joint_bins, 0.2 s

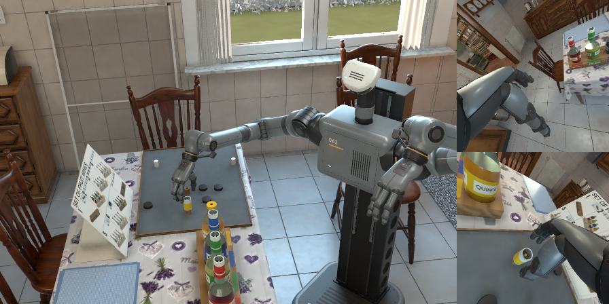R joints -21 58 28 113 69 -68 -6, 450 -529 109, 0 1 -100, 99 11 0, 69, tips 16 4 123, 27 89 125, 6 90 124, -13 40 66. L joints 57 114 -16 123 114 -78 32, 461 298 459, 1 -1 -100, -99 17 -1, 96, tips 17 13 122, 29 -106 123, 6 -107 125, -18 -107 121. Torso joints 587. Base. Camera 1532 725 1321, -62 -58 -53, -66 75 -4

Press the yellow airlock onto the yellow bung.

128 128 128 128 128 128 128 183 128 128 128 128 128 128 128 128 128 128 128 128 128 128 128 128 128 128 128 255 128 128 128 128 128 128 128 128 128 128 128 128 128 128 128 128
